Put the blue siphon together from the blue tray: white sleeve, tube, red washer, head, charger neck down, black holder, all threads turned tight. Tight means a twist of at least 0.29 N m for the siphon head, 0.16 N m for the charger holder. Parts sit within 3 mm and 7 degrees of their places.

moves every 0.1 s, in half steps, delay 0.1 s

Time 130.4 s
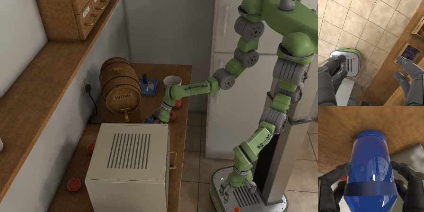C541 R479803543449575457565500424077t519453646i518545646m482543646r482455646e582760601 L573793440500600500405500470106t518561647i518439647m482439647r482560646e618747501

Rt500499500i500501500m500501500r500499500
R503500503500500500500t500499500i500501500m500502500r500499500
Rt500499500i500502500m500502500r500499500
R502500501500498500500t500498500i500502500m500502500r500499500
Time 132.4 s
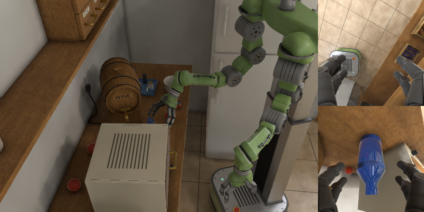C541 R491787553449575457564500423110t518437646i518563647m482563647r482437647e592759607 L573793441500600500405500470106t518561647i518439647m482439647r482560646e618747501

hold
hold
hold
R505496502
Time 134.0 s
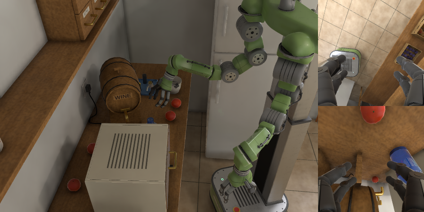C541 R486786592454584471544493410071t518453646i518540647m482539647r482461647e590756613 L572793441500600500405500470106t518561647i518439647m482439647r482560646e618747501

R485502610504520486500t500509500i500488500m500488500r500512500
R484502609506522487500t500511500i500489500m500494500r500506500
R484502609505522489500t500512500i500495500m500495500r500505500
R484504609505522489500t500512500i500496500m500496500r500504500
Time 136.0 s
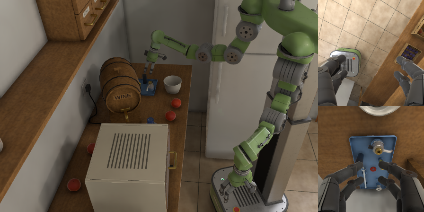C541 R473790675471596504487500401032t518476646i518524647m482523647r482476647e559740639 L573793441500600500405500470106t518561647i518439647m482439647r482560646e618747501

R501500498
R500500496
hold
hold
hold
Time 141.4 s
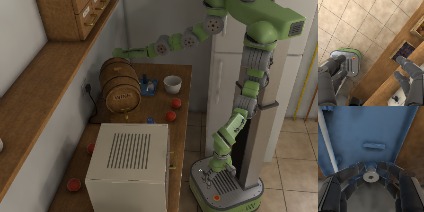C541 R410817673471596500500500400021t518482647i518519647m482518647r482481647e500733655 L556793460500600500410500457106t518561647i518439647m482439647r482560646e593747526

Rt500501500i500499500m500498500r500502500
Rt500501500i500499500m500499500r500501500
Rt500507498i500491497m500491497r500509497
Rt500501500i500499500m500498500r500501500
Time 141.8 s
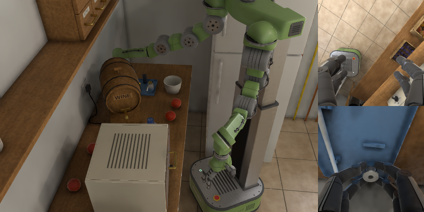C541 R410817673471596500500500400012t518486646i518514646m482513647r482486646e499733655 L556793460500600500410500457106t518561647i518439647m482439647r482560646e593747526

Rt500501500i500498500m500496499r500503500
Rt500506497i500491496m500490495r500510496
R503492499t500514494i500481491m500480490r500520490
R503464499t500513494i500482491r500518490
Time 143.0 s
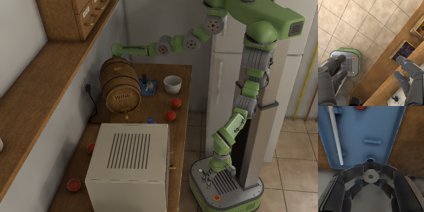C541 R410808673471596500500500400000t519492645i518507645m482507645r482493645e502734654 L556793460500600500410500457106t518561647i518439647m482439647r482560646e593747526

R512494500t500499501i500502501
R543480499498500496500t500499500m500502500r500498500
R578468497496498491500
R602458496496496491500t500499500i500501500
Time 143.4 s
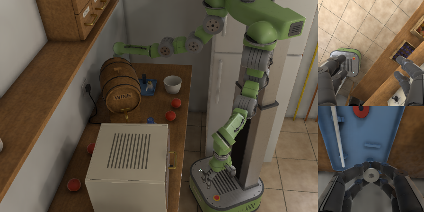C541 R415806673473596499501499400003t519490646i518509646m482509646r482491646e505736654 L555793460500600500410500457106t518561647i518439647m482439647r482560646e593747526

R609454495496496488500
R612454495496496488500i500501500
R610456494494496487500r500499500
R611460492495496485500
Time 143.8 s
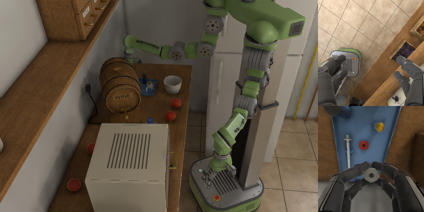C541 R437797672479598496503497400004t519490646i518510646m482510646r482490646e521743651 L556793460500600500410500457106t518561647i518439647m482439647r482560646e593747526

R607462487496494483500i500501500
R605472472497492479500
R601484452500490474500
R590498432505486470500
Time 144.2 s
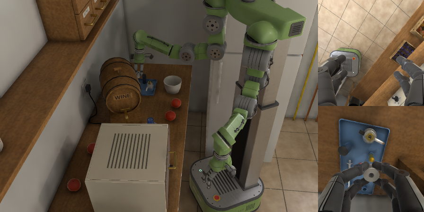C541 R459791667491599493507494400005t519490646i518510646m482510646r482489646e535744648 L556793460500600500410500457106t518561647i518439647m482439647r482560646e593747526

R578510417506482468500
R569518406506480468500
R564520401506480471500
R558516397505476477500e519492470
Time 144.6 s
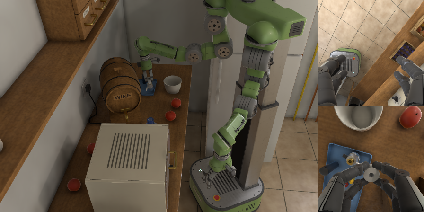C541 R475793650512599499518497402005t519490646i518511646m482510646r482489646e543741641 L556793460500600500410500457106t518561647i518439647m482439647r482560646e593747526

R553508394502472482500e518494471
R543500390500470488500r500501500e517492473 Le500500500
R537496389497468493500e514500474
R534494386495466497500
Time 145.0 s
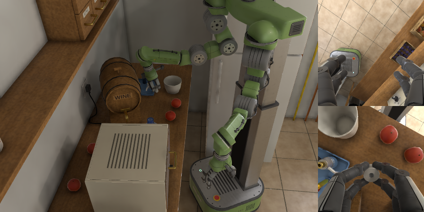C541 R485794628521598505537497407005t519490646i518511646m482510646r482490646e548740635 L556793460500600500410500457106t518561647i518439647m482439647r482560646e593746526

R532490385494464499500
R532488385494464499500
R532488385496464500500r500499500
R525478386493462503500
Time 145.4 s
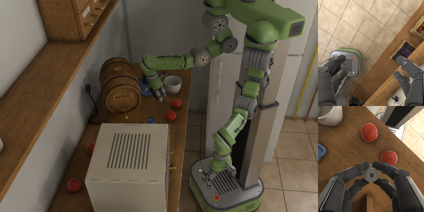C541 R492792605521598508559494419005t519490646i518511646m482510646r482490646e550739630 L556793460500600500410500457106t518561647i518439647m482439647r482560646e593747526

R517468390491462504500
R507454396490462505500
R498442402490462505500
R489432408487464509500
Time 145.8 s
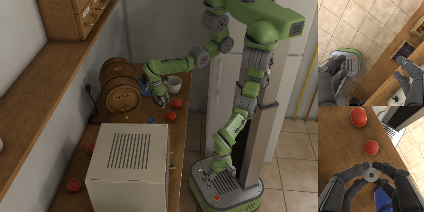C541 R494785582515599508579493439005t519490646i518511646m482510646r482489646e547736622 L556793460500600500410500457106t518561647i518439647m482439647r482560646e593747526

R483428414486464508500i500499500r500501500
R479428416487464509500
R477436417489462510500
R472454414489462510500
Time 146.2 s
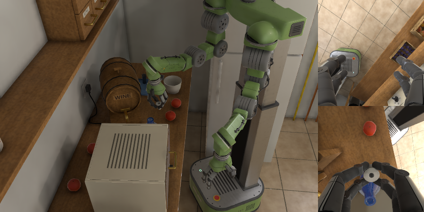C541 R490770564508600503592494462005t519490646i518510646m482510646r482490646e541728613 L556793460500600500410500457106t518561647i518439647m482439647r482560646e593747526

R463472413492464509500e460484439
R457492418496466510500i500501500r500499500e462482441
R460506432497472508500
R477508462499484506500
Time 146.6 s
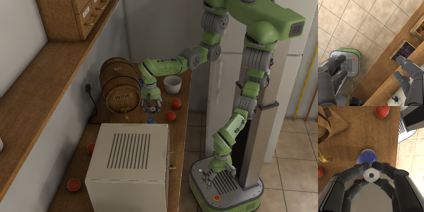C541 R482766546502600501599498487005t519490646i518510646m482510646r482490646e533724600 L556793460500600500410500457106t518561647i518439647m482439647r482560646e593747526

R492502490
hold
Ri500499500
Rr500501500
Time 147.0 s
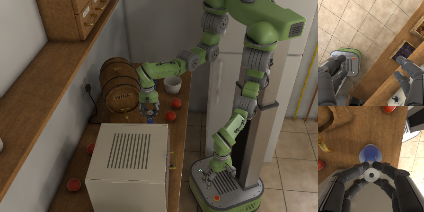C541 R480767542500600501600500491005t519490646i518511646m482510646r482489646e531724596 L556793460500600500410500457106t518561647i518439647m482439647r482560646e593747526

hold
R498502503
hold
hold
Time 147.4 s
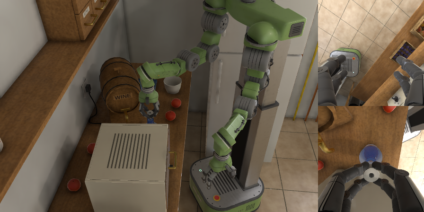C541 R479767542500600501600500491005t519490646i518510646m482510646r482490646e531724596 L556793460500600500410500457106t518561647i518439647m482439647r482560646e593747526

Ri500501500r500499500
hold
hold
R501508503
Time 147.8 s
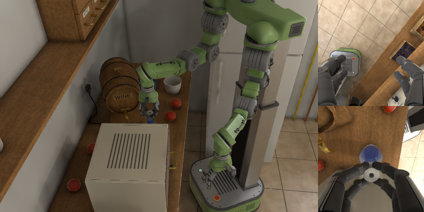C541 R479767543500600501600500491005t519490646i518511646m482510646r482490646e531724597 L556793460500600500410500457106t518561647i518439647m482439647r482560646e593747526

R500520504
R500528507i500499500r500501500
R501524506
R502520504
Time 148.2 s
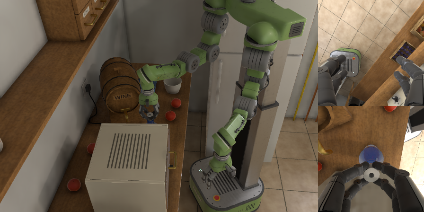C541 R479771543500600501600500491005t519490646i518510646m482510646r482490646e531726597 L556793460500600500410500457106t518561647i518439647m482439647r482560646e593747526

R502520504t500499500i500501500m500502501r500499500
R502516504r500498501
Ri500501501m500501501
hold
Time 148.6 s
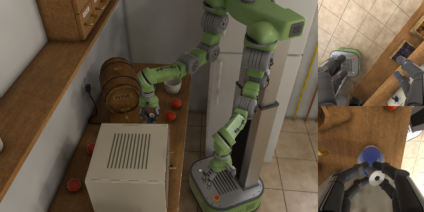C541 R479775543500600501600500491006t519489646i518511646m482511646r482489646e531729597 L556793460500600500410500457106t518561647i518439647m482439647r482560646e593747526

Ri500501501
hold
R501494503
R501484503
R501474503i500501500
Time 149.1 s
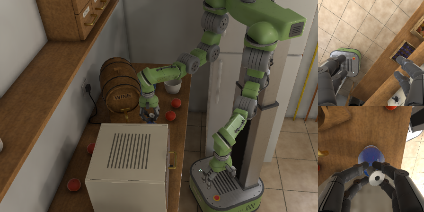C541 R479775543500600501600500491006t519489646i518511647m482511647r482488647e531729597 L556793460500600500410500457106t518561647i518439647m482439647r482560646e593747526

R501470503
R502476504
hold
hold
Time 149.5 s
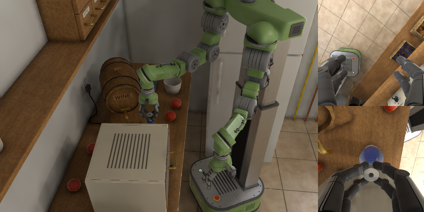C541 R479770543500600500600500491007t519489646i518512647m482511647r482488647e531726597 L556793460500600500410500457106t518561647i518439647m482439647r482560646e593747526

hold
hold
hold
hold
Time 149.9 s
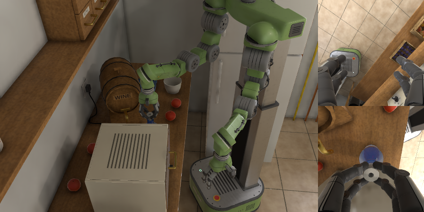C541 R479769543500600501600500491007t519489646i518512647m482511647r482488647e531726597 L556793460500600500410500457106t518561647i518439647m482439647r482560646e593747526

R504498505
R503498507
hold
R501498506
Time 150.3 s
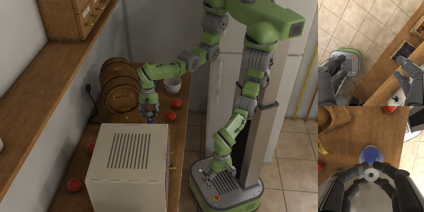C541 R479769543500600501600500491007t519489646i518512647m482511647r482488647e531726597 L556793460500600500410500457106t518561647i518439647m482439647r482560646e593747526

hold
hold
hold
hold
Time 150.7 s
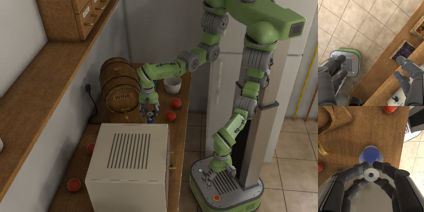C541 R479769544500600501600500491007t519489646i518512647m482511647r482488647e531726598 L556793460500600500410500457106t518561647i518439647m482439647r482560646e593747526

hold
R502496504
hold
hold
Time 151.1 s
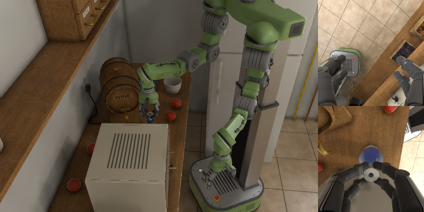C541 R479769544500600501600500491007t519489646i518512647m482511647r482488647e531726598 L556793460500600500410500457106t518561647i518439647m482439647r482560646e593747526

hold
R501502503
R501504503
R502506504
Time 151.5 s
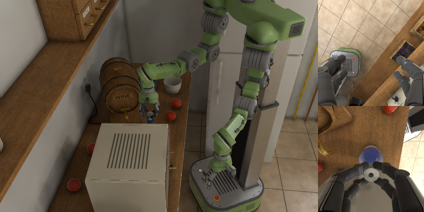C541 R479769544500600501600500491007t519489646i518512647m482511647r482488647e531726598 L556793460500600500410500457106t518561647i518439647m482439647r482560646e593747526

R503508502
R503512502
R501514503
R501518503
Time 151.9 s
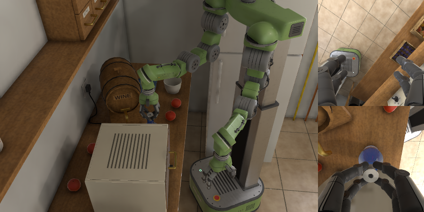C541 R479771544500600501600500491007t519489646i518512647m482511647r482488647e532727598 L556793460500600500410500457106t518561647i518439647m482439647r482560646e593747526

R501518503
R502512504
hold
hold
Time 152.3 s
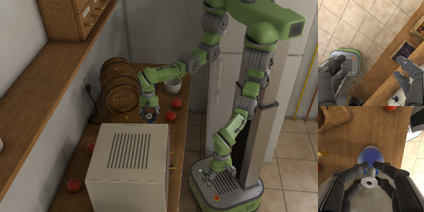C541 R479775544500600501600500491007t519489646i518512647m482511647r482488647e532729598 L556793460500600500410500457106t518561647i518439647m482439647r482560646e593747526

R500494500
R497488498
R497484498
R500484500
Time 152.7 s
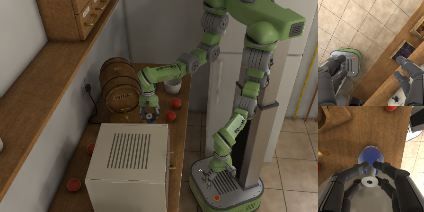C541 R479774543500600501600500491007t519489646i518512647m482511647r482488647e531728597 L556793460500600500410500457106t518561647i518439647m482439647r482560646e593747526

R502488504
R502490504
R502492504
R502492504
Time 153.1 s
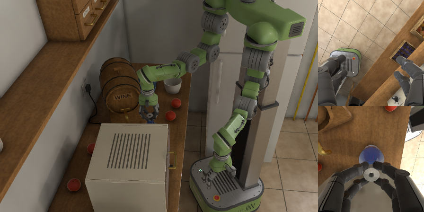C541 R479772543500600501600500491007t519489646i518512647m482511647r482488647e531727597 L556793460500600500410500457106t518561647i518439647m482439647r482560646e593747526

hold
hold
R501498503
hold
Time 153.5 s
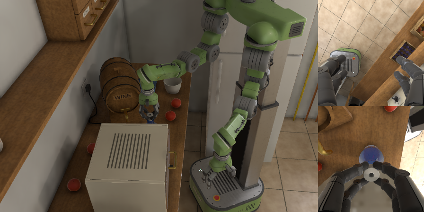C541 R479771543500600501600500491007t519489646i518512647m482511647r482488647e531726597 L556793460500600500410500457106t518561647i518439647m482439647r482560646e593747526

hold
R502502504
R502506504
R502510504
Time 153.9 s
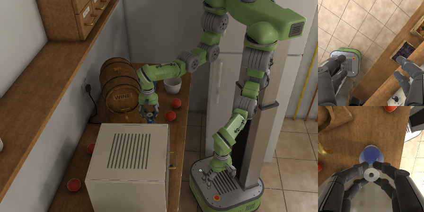C541 R479771543500600501600500491007t519489646i518512647m482511647r482488647e531726597 L556793460500600500410500457106t518561647i518439647m482439647r482560646e593747526

R502510504
R502510504
R502510504
R502508504
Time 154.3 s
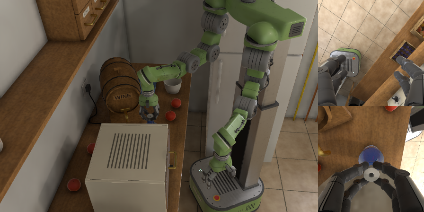C541 R479773543500600501600500491007t519489646i518512647m482511647r482488647e531728598 L556793460500600500410500457106t518561647i518439647m482439647r482560646e593747526

R502506504
hold
R501500503
hold
hold
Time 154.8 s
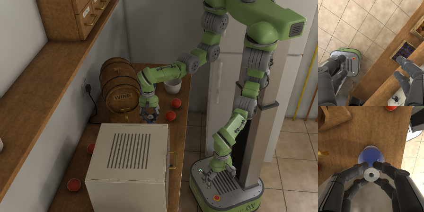C541 R479775543500600501600500491007t519489646i518512647m482511647r482488647e531729598 L556793460500600500410500457106t518561647i518439647m482439647r482560646e593747526

hold
R501500503500496500500t500497500i500503500m500504500r500497500
Rt500491500i500508500m500511500r500492500
Rt500488500i500512500m500517500r500488500
R502498504500502500500
